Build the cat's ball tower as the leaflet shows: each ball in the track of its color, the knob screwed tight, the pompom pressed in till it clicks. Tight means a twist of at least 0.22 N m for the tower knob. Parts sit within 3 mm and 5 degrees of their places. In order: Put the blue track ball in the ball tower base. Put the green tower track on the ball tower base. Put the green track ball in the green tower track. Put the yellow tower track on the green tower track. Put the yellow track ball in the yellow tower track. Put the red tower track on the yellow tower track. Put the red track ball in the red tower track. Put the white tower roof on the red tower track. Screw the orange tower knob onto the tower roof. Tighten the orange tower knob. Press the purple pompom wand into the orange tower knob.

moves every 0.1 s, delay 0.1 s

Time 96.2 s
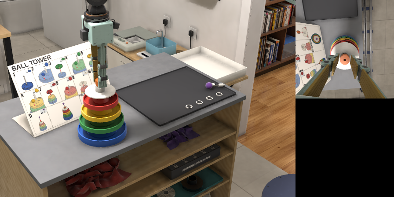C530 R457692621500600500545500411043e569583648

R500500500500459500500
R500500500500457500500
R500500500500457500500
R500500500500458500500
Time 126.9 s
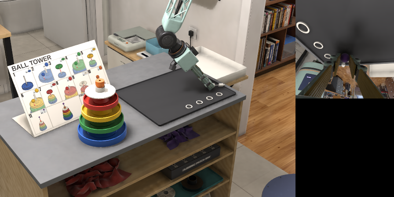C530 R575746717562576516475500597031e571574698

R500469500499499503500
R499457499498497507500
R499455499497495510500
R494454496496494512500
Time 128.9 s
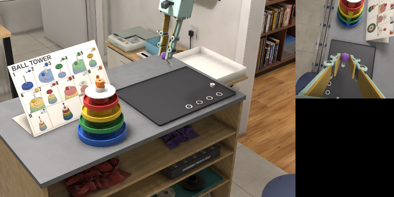C530 R520686672480597484435499576031e620521684

R455480466485492514500
R455479466485492514500
R456478467485492514500
R456479466484492513500
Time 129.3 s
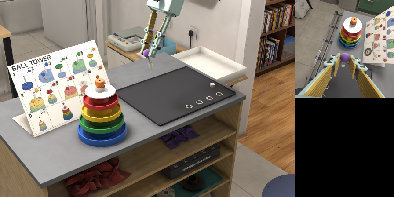C530 R502677658467588465427500568031e617523685

R455481466484492513500
R454485466485493512500
R454489465488496509500
R453495464492498506500
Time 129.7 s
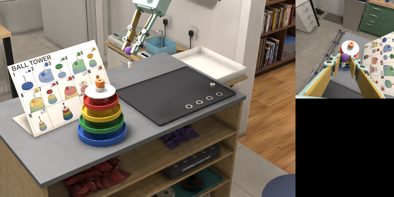C530 R484669644461575447420500560031e608530686

R453500464
R457503466
R465503472
R476502481
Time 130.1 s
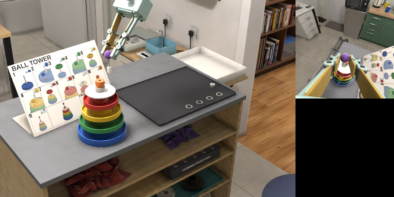C530 R466668629460570441418501557031e596540681

R488502491
R496502498
hold
hold
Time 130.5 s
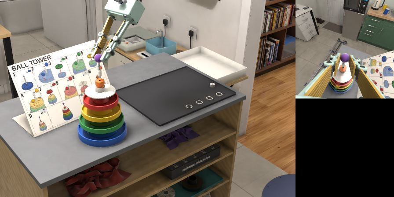C530 R459668624458569441419500558031e593544678

hold
hold
hold
hold
R500505501
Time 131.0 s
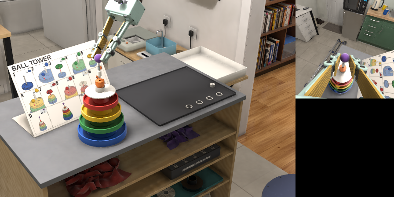C530 R459669624458569441419500558031e593544678

R500508501
R499509501
R500507501
hold
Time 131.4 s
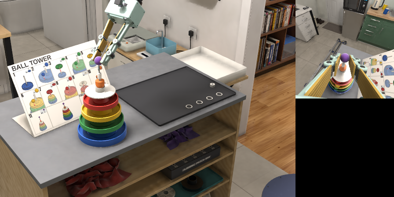C530 R459672625458569441419500558031e591545678

R500501500
hold
hold
hold
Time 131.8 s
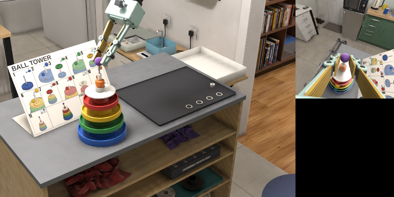C530 R459672625458569441419500558031e591546678

hold
hold
R500499500
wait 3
R500504499
R500508500
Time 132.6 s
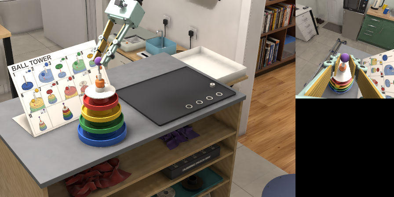C530 R459672625458569441419500558031e591545678

R500510500
R500509500
R500510500
hold
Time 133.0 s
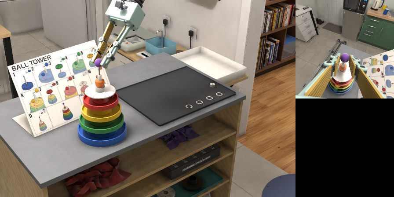C530 R459674625457568440419500558031e590546678

hold
R500503500
R500499500
R500498500
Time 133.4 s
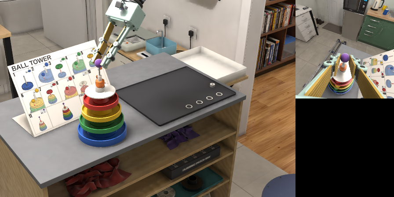C530 R459674624457568440419500558031e590546678

hold
R500498501
hold
R500498501499500500532
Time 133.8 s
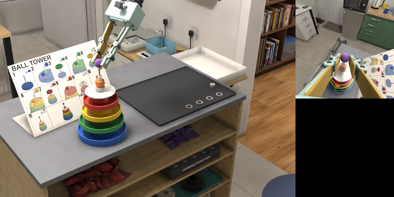C530 R459674624458569441419500558031e591546678

hold
hold
hold
hold
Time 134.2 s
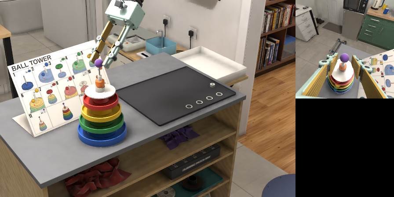C530 R459673625458568441419500558059e591546678

hold
R501499501
R504491505
R508481511
R513470518
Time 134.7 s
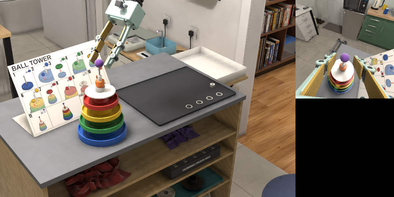C530 R460672625458568440419500558064e591545679

R516465521
R517462522
R516463521
R513470518
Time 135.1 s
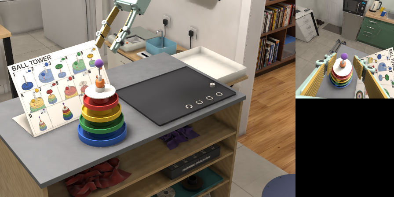C530 R466658633457568441419500559064e601536683

R510478513
R505489507
hold
hold
